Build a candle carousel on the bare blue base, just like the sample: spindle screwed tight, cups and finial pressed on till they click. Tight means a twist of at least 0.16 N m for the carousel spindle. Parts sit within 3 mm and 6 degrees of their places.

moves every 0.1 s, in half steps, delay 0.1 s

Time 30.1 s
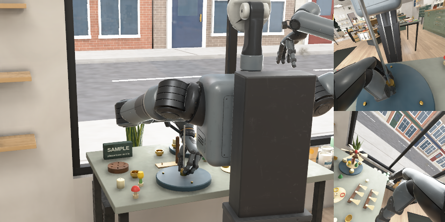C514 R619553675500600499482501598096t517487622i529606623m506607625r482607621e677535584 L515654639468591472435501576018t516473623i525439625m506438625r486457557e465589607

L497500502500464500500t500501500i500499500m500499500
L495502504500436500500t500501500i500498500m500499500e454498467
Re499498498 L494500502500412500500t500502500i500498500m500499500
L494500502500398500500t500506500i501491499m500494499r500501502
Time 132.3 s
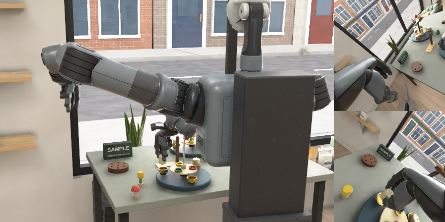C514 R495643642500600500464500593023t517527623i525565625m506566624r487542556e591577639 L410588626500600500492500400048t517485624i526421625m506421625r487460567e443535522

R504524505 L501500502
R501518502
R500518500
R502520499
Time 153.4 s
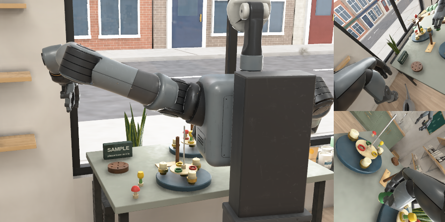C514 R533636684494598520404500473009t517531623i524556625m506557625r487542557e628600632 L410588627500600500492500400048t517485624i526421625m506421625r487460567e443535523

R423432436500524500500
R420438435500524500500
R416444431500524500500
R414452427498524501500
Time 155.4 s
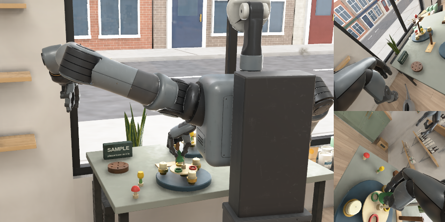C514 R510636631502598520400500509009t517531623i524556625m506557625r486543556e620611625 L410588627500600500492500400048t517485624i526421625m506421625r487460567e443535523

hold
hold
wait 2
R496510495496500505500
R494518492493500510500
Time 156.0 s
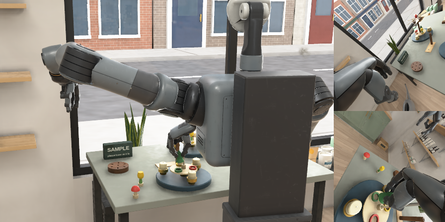C514 R510636631501598520400500509009t517531623i524556625m506557625r486543556e620612625 L410588627500600500492500400048t517485624i526421625m506421625r487460567e443535523

R496520495
R499518498500498503500
R500516500
R501516502
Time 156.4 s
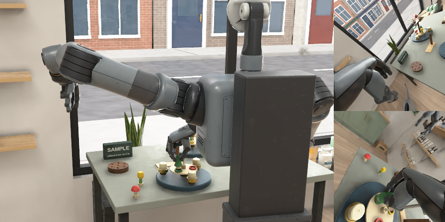C514 R509640630497598517400496508009t517531623i524556625m506557625r486543556e622614623 L410588627500600500492500400048t517485624i526421625m506421625r487460567e443535523

R500514500
R500510500
R500506500
hold
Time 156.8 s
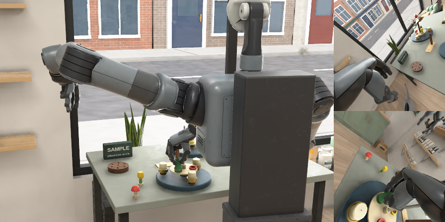C514 R509643630497598518400495508009t517531623i524556625m506557625r486543556e622614622 L410588627500600500492500400048t517485624i526421625m506421625r487460567e443535523

hold
hold
R500500500t500505499i500498499m500497499
R500498500t501500500i500499500m500499500
Rt500499500i500501500m500501500e501494504
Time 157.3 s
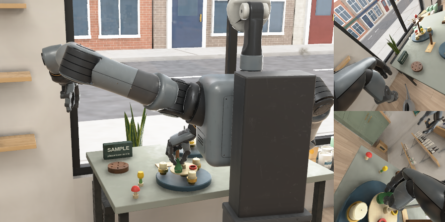C514 R509643630497598518400496508010t517531623i524556625m506557625r486543556e622614622 L410588627500600500492500400048t517485624i526421625m506421625r487460567e443535523

Rt500498500i500502500m500502500
Rt500498500i500503500m500503500
Rt500498500i500503500m500503500
Rt500494500i501510500m500509500r500499504
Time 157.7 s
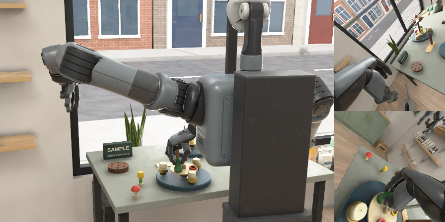C514 R509643630497598518400496508015t517528623i525559625m506560625r486543556e622614623 L410588627500600500492500400048t517485624i526421625m506421625r487460567e443535523

Rt500496500r500498506
Rt500498500m500505500r500498508
Rt500502500i500502500
R502490499t500497500i500505500m500505499r500500504
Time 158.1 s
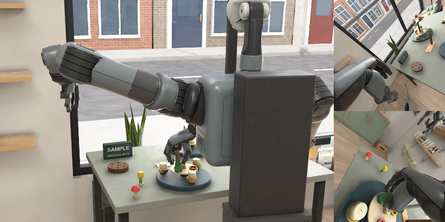C514 R509643630497598517400495508027t517524623i525568625m506567625r487540563e622614623 L410588627500600500492500400048t517485624i526421625m506421625r487460567e443535523

R502474499t500491500i501510500m500510499
R499456498t500490500i501510500m500511500
R498440497498500501500r500500501
R486440488497500500500
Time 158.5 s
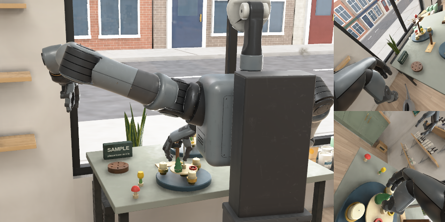C514 R509636630497598518400495508045t517516623i526577625m506577624r487540566e621611625 L410588627500600500492500400048t517485624i526421625m506421625r487460567e443535523

R468454474496500498500i500501500
R446476456494498499500
R427498440492498499500
R414516430489498499500
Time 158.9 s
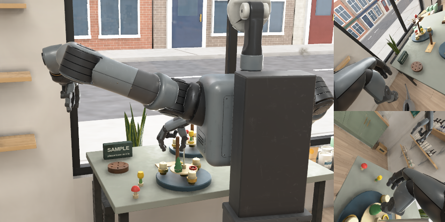C514 R500628623497599514400496508048t517515623i526579625m506579625r487540567e607610627 L410588627500600500492500400048t517485624i526421625m506421625r487460567e443535523

R408528427488498497500
R410538428489496499500
R415548432487496500500
R431554442490498500500e443500475
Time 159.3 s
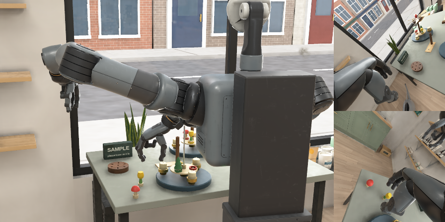C514 R481635607500600505400500506048t517515623i526579625m506579625r487540567e588611621 L410588627500600500492500400048t517485624i526421625m506421625r487460567e443535523

R451558459493500500500e465484497
R473550478e483478511
R488534491497500502500e496484511
R497520500e500488510
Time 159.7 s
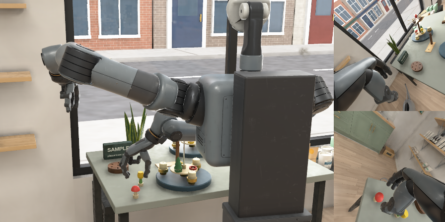C514 R471646599501600501400501506048t517515623i526579625m506579625r487540567e582607621 L410588626500600500492500400048t517485624i526421625m506421625r487460567e443535522

R500512500e503488510
Re501486512
R500502500
Re499488508
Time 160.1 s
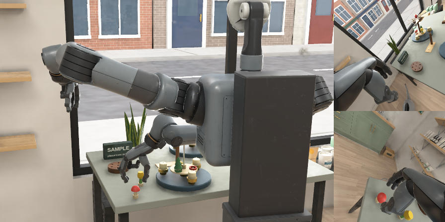C514 R471648599500600500400500506048t517515623i526579625m506579625r487540567e582605623 L410588627500600500492500400048t517485624i526421625m506421625r487460567e443535523

R500500500
hold
hold
hold
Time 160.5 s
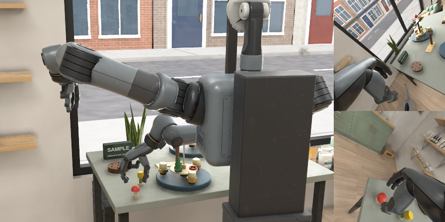C514 R471648599500600500400500506048t517515623i526579625m506579625r487540567e582603624 L410588627500600500492500400048t517485624i526421625m506421625r487460567e443535523

R502518499t500505500i500495500m500495500
R503536498
R503538498t500505500i500495500m500495500
R500530497t500504500i500495500m500495500
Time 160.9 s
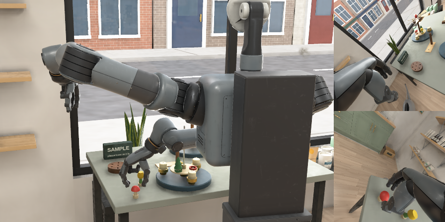C514 R472654599500600500400500506039t517519623i526574625m506574625r487540567e583606623 L410588627500600500492500400048t517485624i526421625m506421625r487460567e443535523

R500522500t500503500i500495500m500495500
R500512500t500503500i500495500m500495500
R500504500t500503500i500495500m500495500
Rt500504500i500495500m500495500
